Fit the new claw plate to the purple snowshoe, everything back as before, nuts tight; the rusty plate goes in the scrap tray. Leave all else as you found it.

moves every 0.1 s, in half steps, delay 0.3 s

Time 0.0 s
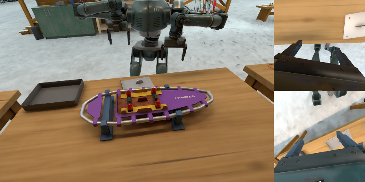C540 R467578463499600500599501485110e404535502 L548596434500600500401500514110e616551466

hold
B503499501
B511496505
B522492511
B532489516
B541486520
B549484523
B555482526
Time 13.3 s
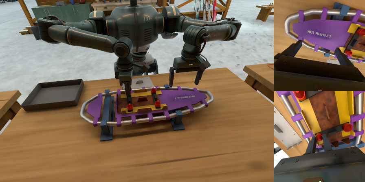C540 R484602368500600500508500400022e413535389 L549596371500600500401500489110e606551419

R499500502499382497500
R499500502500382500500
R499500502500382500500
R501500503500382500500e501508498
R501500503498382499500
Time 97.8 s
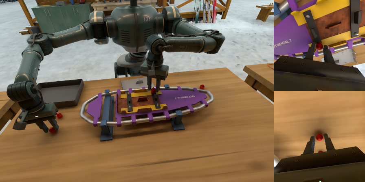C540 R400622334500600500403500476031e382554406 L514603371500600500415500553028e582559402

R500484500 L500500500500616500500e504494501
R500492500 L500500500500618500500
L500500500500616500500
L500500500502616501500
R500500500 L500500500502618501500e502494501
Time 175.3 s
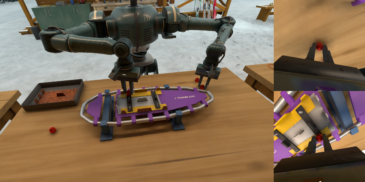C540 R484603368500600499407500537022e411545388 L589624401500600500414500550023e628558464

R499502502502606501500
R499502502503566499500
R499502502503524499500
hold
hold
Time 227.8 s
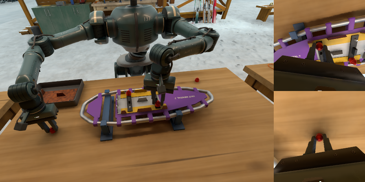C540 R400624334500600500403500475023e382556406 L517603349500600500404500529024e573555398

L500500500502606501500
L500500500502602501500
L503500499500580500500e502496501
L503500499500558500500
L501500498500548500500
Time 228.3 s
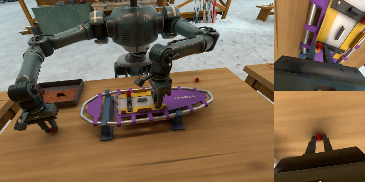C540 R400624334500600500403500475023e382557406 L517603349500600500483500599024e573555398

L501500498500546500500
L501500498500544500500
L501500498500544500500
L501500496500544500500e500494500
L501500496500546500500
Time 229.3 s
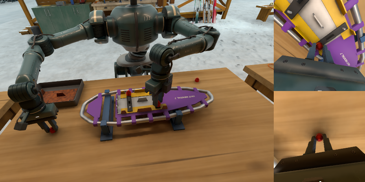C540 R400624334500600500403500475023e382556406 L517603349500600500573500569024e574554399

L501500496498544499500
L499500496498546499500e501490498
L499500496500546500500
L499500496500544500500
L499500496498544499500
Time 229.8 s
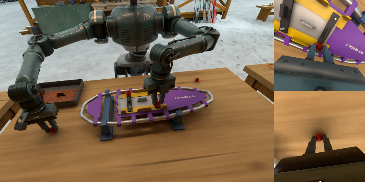C540 R400624334500600500403500475023e382556406 L517603349500600500595500532024e574554399

L499500496498544499500
L499500496498546499500
L499500496497546501500
L499500497499544502500
L498500499500532500500
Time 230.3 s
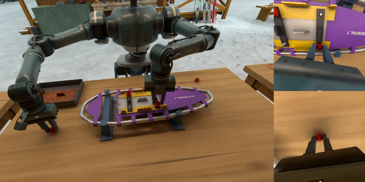C540 R400624334500600500403500475023e381557406 L517603349500600500599500489024e573553398

L500500500500520500500
L500500500500516500500
L500500500500516500500
L500500500500516500500
L500500500500516500500
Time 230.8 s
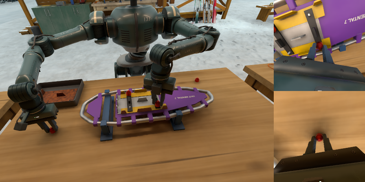C540 R400624334500600500403500475023e381557406 L517603349500600500591500460022e573554398

L500500500500516500500
L500500500500516500500e502492501
L502500501500516500500
L502500501500518500500
L502500501500518500500
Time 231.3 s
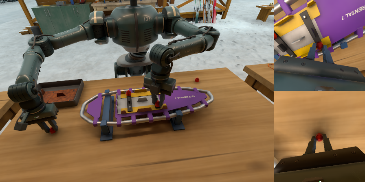C540 R400624334500600500403500475023e381557406 L517603349500600500585500447022e573554398

L502500501500516500500
hold
hold
L500500500500498500500
hold
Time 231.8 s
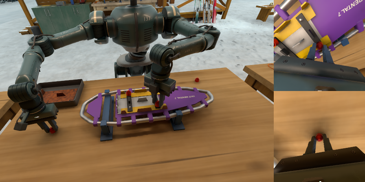C540 R400624334500600500403500475023e382556406 L517603349500600500577500436022e574553398

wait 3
L500500500500500500510
L500500500500500500506
hold
hold
R500492500 L500492500
R502476501 L500478500
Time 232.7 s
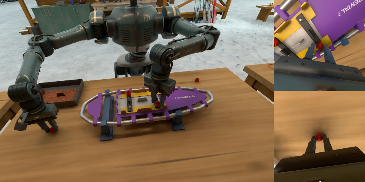C540 R400624334500600500403500475023e382556406 L517603349500600500577500436030e574553398

R514458502500482500500 L505462504500496500510
R530442505500448500500 L511448512500488500500
R548438507500422500500 L529448528500466500511
R562444509500408500500 L551460550500432500500
R572452510500404500500 L567480566500410500500e582488539
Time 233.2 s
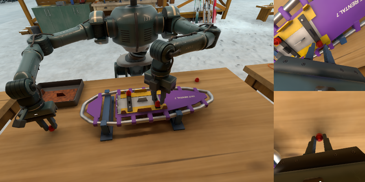C540 R401619334500600500405500470023e381555406 L517599349500600500578500437029e574551399

R574458511500402500500 L574494572500404500500
R578466512500402500500e520482483 L575506574502402501500
R580470513500404500500 L574516572502402501500
R580476511500402500500 L572522571503402499500
R580478511500402500500 L572524571503402499500
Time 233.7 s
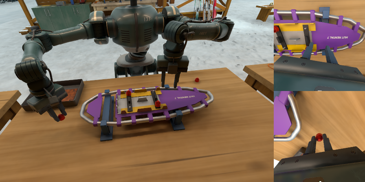C540 R418604337500600500461500408023e384550404 L532590363500600499600500497040e592547407

R582480512500402500500 L572526571502402501500
R584482512498402499500 L572528571502402501500
R584484514498404499500 L570530571502402501500
R584488514500402500500e546490475 L568534570501402498500
R584490512500402500500e553490473 L569534568501402498500
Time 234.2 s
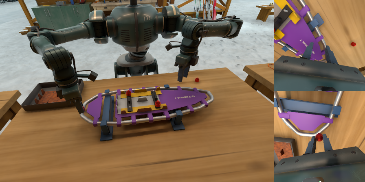C540 R441597340500600500551500414023e392547397 L552595383500600499562501579040e613551426

R583492510500404500500e554494475 L569536568502402501500
R584496512500404500500e555496478 L567538567502404501500
R584500512498402499500 L565540567500404500500
R580508511498408499500 L560540561500412500500
R574516511500420500500 L551540552502428501500
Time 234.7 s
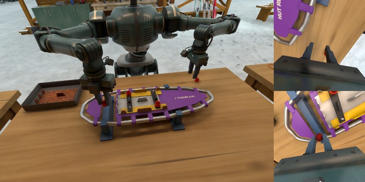C540 R464594343500600500600500491023e406545390 L571604402500600500472500596040e626554454

R556520508500444500500 L537534537502452501500
R532522504501474498500 L522526522501480498500
R512516502 L510514509
R502508501 L501506503
hold
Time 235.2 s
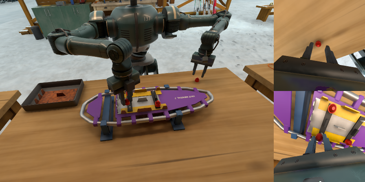C540 R484596346500600500580500561023e421546385 L586614416499600500417500555040e628552480

hold
hold
R500502500 L501502498
R500506500 L501506498
R500508500499500502500 L500510500
R500508500 L500510500
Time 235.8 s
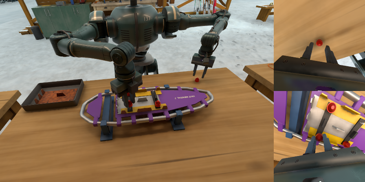C540 R486599346500600500576499565023e422548384 L588617418500600500414500552040e628552481

R499510502 L500510500
R498510499 L500512500
R498510499 L500512500
R500508500 L500510500
R500506500 L498510499
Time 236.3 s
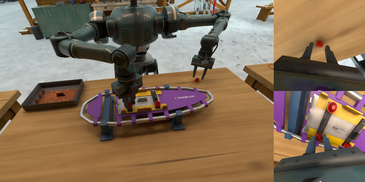C540 R486601346500600500576500565023e422549384 L588620418500600500414500552040e628552481

L498510499
L500510500
L502510501
L500508500499500502500
hold
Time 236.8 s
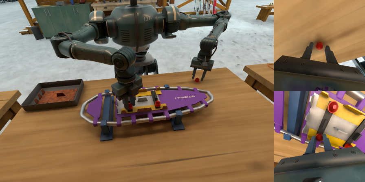C540 R486603346500600500576500565023e422549384 L588623418500600500414500552040e628553480

hold
L500500500500500500460
hold
hold
hold
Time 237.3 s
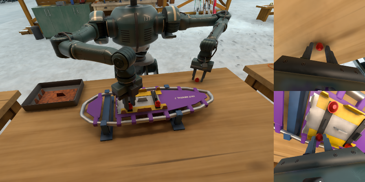C540 R486603346500600500576500565023e422549384 L588624418500600500414500552040e628553480

hold
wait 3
R500502500500548500500
R500502500500596500500
R500502500500612500500
R500502500501614498500
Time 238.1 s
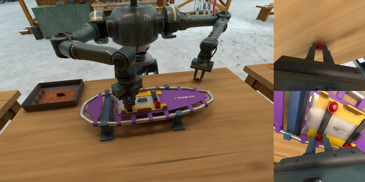C540 R486603346500600500576500565023e422549384 L588624418500600500414500552024e628553480

R500502500501616498500
R500502500502616501500
R500502500502614501500
R500502500501614498500e497490501
R500502500500614500500
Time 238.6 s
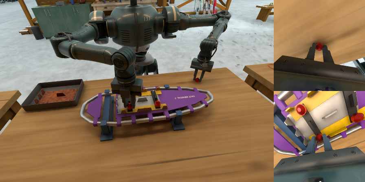C540 R486603346500600500596500470023e422549384 L588624418500600500414500552024e628553480

R500502500502614501500
R502502501502614501500
R502502501500614500500
R502502501501614498500
R500502500503614499500
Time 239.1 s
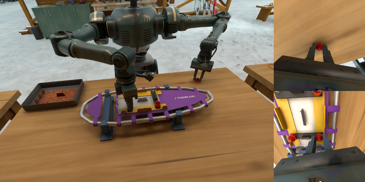C540 R486603346500600500518500402023e422548385 L588624418500600500414500552024e628554480

R501502498503614499500
R501502498502614501500
R501502498500616500500
R501502498500616500500
R501502498500614500500
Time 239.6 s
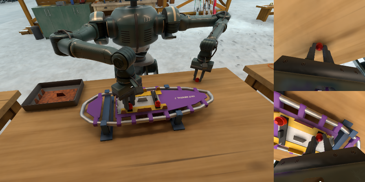C540 R486603346500600500421500439023e422547385 L588624418500600500414500552024e628554480

R501502498500614500500
R501502498500614500500
R501502498500614500500
R501502498500614500500
R498502499500614500500
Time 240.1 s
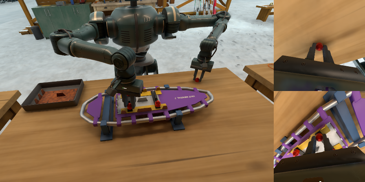C540 R486603346500600500410500543023e422546385 L588624418500600500414500552024e628554480

R498502499503614499500
R498502499503606499500
R500502500502566501500
R500502500502522501500
hold
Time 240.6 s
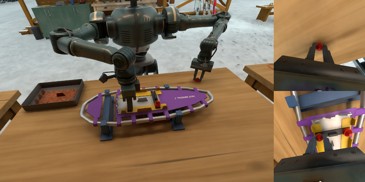C540 R486603346500600500496500600023e422545385 L588624418500600500414500552024e628554480

hold
R498502499500450500510
R500502500500400500505
R500500500500384500500
R500498500500382500500
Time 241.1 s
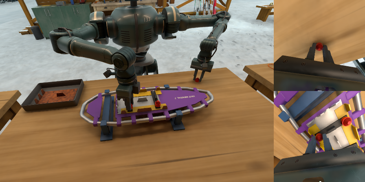C540 R486603346500600500525500597023e422545385 L588624418500600500414500552024e628554480

R500500500500382500500
R500500500498384499500
R500500500498384499500
R500500500500382500500
R500498500500382500500
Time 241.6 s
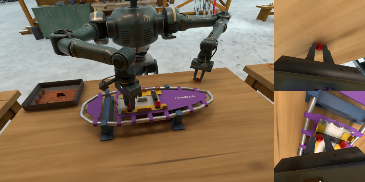C540 R486603346500600500429500570028e422547385 L588624418500600500414500552024e628554480

R500498500498384499500
R500500500498384499500
R500500500500382500500
R500500500500382500500
R500500500498384499500e500494500
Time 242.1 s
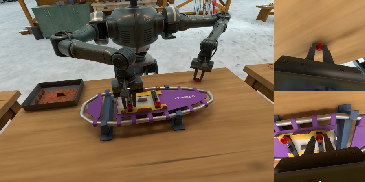C540 R486603346500600500406500467028e422548384 L588624418500600500414500552024e628554480

R500500500498384499500
R500500500500384500500
R500500500500382500500
R500500500498382499500
R500500500498384499500
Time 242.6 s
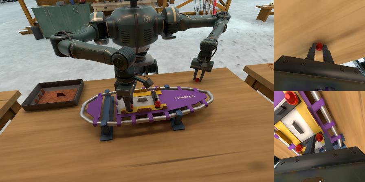C540 R486603346500600500489500401028e422548384 L588624418500600500414500552024e628554480

R500500500500382500500
R500500500500382500500
R500500500498384499500
R500498500497384501500
R500498500499384502500
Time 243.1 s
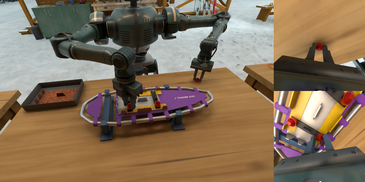C540 R486603346500600500578500438028e422550384 L588624418500600500414500552024e628554480

R502500501500382500500
R500500500500398500472
R498500499500484500500
R500500500500572500500e500494500
R500500500500610500500
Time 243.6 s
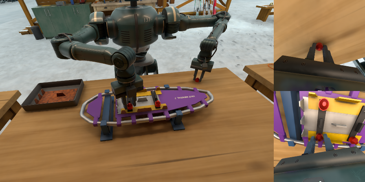C540 R486603346500600500584500554028e422551384 L588624418500600500414500552024e628554480

R500500500500616500500
R500500500502618501500
R500500500502618501500
R500500500500618500500
R500500500500618500500
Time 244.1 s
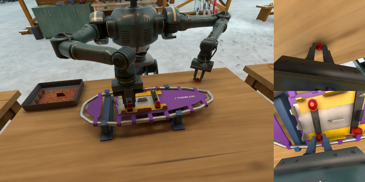C540 R486602346500600500599500516022e422550384 L588624418500600500414500552024e628554480

R500500500501616498500
R500500500501616498500e500490500
R500500500502618501500
R500500500502616501500
R500500500503616499500
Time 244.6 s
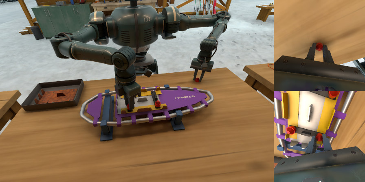C540 R486603346500600500547500412022e422550384 L588624418500600500414500552024e628554480

R500500500503618499500
R500500500502618501500
R500500500502616501500
R500500500501616498500
R500500500500618500500
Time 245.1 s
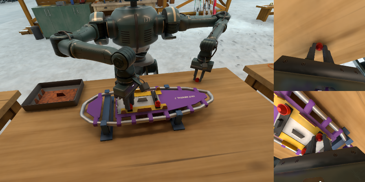C540 R486603346500600500441500419022e422548384 L588624418500600500414500552024e628554480

R500500500502618501500
R500500500501618498500
R500500500501618498500
R500500500503616499500
R500500500502616501500
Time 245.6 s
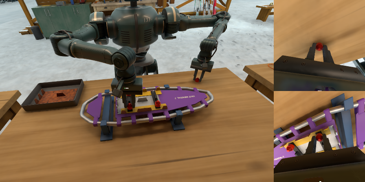C540 R486603346500600500400500507022e422547385 L588624418500600500414500552024e628554480

R500500500502618501500
R500500500502618501500e502488501
R500500500502608501500
R500500500502568501500
hold
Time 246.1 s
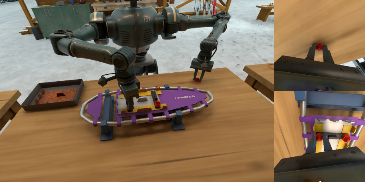C540 R486603346500600500473500596022e422547385 L588624418500600500414500552024e628554480

hold
hold
R500500500500454500510
R500500500500408500506
R500500500500392500500
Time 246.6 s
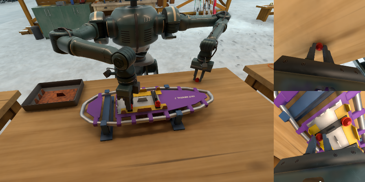C540 R486603346500600500525500597022e422545385 L588624418500600500414500552024e628554480

R500500500500392500500
R500500500500392500500
R500500500500390500500
R500500500498390499500
R500500500498392499500
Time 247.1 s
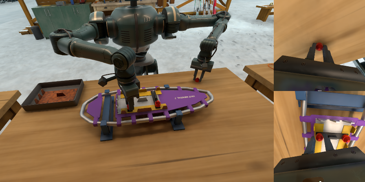C540 R486603346500600500461500592028e422546385 L588624418500600500414500552024e628554480

R500500500500392500500
R500500500500392500500
R500500500498390499500
R500500500498390499500
R500500500500392500500
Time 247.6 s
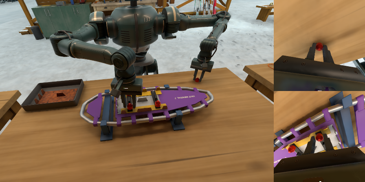C540 R486603346500600500400500503028e422548384 L588624418500600500414500552024e628554480

R500500500500392500500
R500500500498392499500e500494500
R500500500498392499500
R500500500500392500500
R500500500500392500500
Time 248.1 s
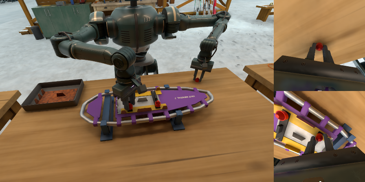C540 R486603346500600500448500415028e422549384 L588624418500600500414500552024e628554480

R500500500498392499500
R500500500498390499500
R500500500500390500500
R500500500500392500500
R500500500498392499500
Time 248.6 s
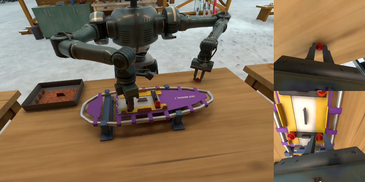C540 R486603346500600500547500412028e422549384 L588624418500600500414500552024e628554480

R500500500498392499500
R500500500499392502500
R500500500499392502500
R500500500500390500500
R500500500500406500472
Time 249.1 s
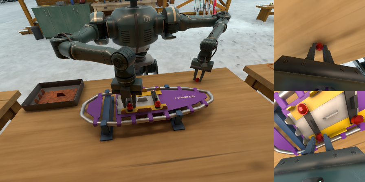C540 R486603346500600500599499486028e422550384 L588624418500600500414500552024e628554480

R500500500500488500500
R500500500500574500500
R500500500500610500500e497490501
R500500500500616500500
R500500500500618500500
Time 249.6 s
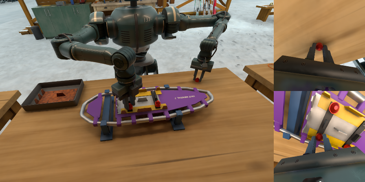C540 R486603346500600500573500568023e422551384 L588624418500600500414500552024e628554480

R500500500502618501500
R500500500503616499500
R500500500500618500500
R500500500500618500500
R500500500500616500500
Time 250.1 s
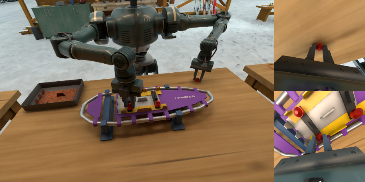C540 R486603346500600500592500461022e422549384 L588624418500600500414500552024e628554480

R500500500500618500500
R500500500503618499500
R500500500503616499500
R500500500502616501500
R500500500502618501500e502490501
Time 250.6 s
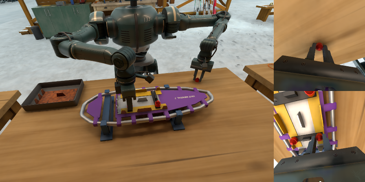C540 R486603346500600500504500400022e422549384 L588624418500600500414500552024e628554480

R501500498502618501500
R501500498502618501500
R501500498500618500500
R501500498500618500500
R501500498500618500500
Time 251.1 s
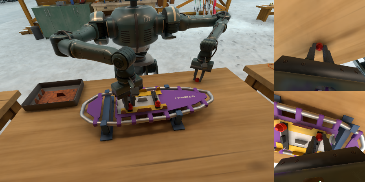C540 R486603346500600500412500452022e422548384 L588624418500600500414500552024e628554480

R501500498500618500500
R501500498500616500500
R500500500500616500500
R500500500501618498500
R500500500503618499500
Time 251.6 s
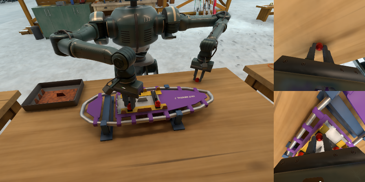C540 R486603346500600500419500559022e422547385 L588624418500600500414500552024e628554480

R500500500502610501500e504486501
R500500500502566501500
R500500500502522501500
R500500500500504500500
hold
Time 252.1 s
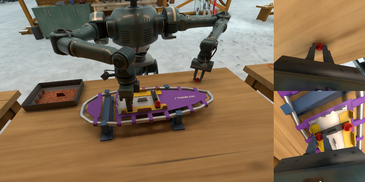C540 R486603346500600500506500600022e422545385 L588624418500600500414500552024e628554480

hold
R500500500500450500510
R500500500500400500506
R500500500500384500500
R500500500500384500500
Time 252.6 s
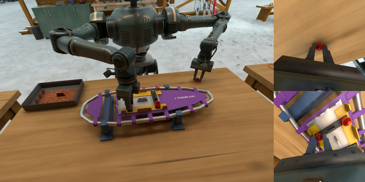C540 R486603346500600500520500598022e422545385 L588624418500600500414500552024e628554480

R498500499498384499500
R500500500498382499500
R500500500500382500500
R500500500500384500500
R500500500498384499500
